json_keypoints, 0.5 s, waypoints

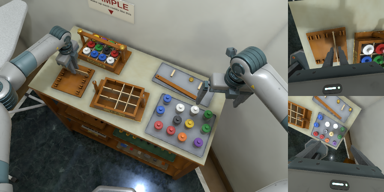R 537 -408 321, 0 0 -100, 0 -100 0, 128. L 794 233 50, 0 0 -100, 96 -28 0, 20. Base. Camera 175 -137 1087, 43 0 -90, 7 -100 3
{"right": {"points": [537.7, -408.5, 440.8, 537.5, -334.4, 320.9, 537.4, -482.4, 320.7]}, "left": {"points": [793.9, 232.8, 170.2, 812.8, 227.6, 50.2, 774.3, 238.7, 50.3]}, "base": [0.0, 0.0, 0.000]}

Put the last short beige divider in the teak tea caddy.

{"right": {"points": [537.2, -408.4, 441.0, 537.1, -334.4, 321.0, 537.1, -482.4, 320.9]}, "left": {"points": [793.9, 233.2, 166.5, 803.3, 230.8, 46.5, 784.1, 236.3, 46.6]}}
